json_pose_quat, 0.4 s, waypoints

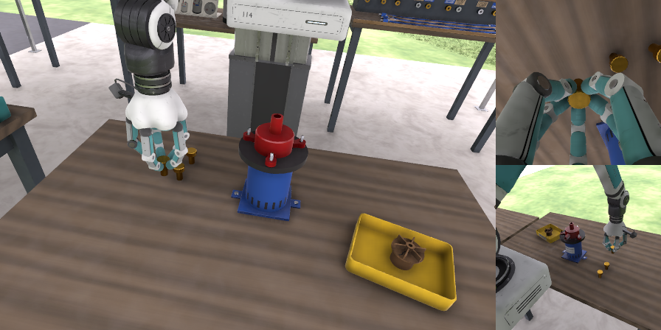R 589 -128 102, 0 0 -100, -28 96 0, 21, tips 0 -17 146, 18 -5 146, 12 15 147, -11 15 147, -17 -5 146. Base. Camera 1047 107 475, -79 -11 -60, -19 98 7
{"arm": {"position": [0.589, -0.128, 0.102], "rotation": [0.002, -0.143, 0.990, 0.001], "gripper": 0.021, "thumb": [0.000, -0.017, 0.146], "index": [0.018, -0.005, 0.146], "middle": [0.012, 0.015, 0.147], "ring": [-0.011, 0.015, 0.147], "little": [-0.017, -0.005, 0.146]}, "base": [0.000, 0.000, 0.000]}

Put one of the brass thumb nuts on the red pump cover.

{"arm": {"position": [0.587, -0.118, 0.212], "rotation": [0.000, -0.315, 0.949, 0.000], "gripper": 0.007, "thumb": [0.000, -0.001, 0.137], "index": [-0.004, 0.001, 0.133], "middle": [-0.002, -0.004, 0.133], "ring": [0.002, -0.003, 0.133], "little": [0.006, 0.002, 0.132]}}
